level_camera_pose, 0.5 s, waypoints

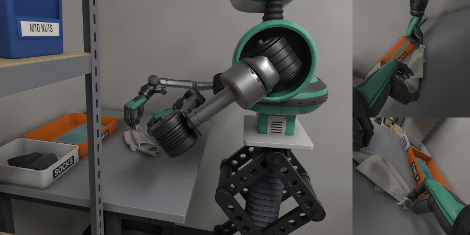R -172 424 1243, -5 100 -4, -74 -7 -67, 0, tips 16 38 125, 22 52 126, 5 54 125, -13 47 122, -27 49 109. L -35 400 1064, -14 99 7, 88 16 -46, 48, tips 15 -15 124, 21 -78 126, 4 -78 125, -13 -79 122, -28 -81 109. Base. Camera 470, 2 29 96, 100 -5 0
R457606561495600496426493433000t500500500i500500500m500500500r500500500l500500500 L491600516486599507588516454048t500500500i500500500m500500500r500500500l500500500 B500500500

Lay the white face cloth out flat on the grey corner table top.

Rt505537480i496475488m500491496r500501500 L491600519484598506590517460048
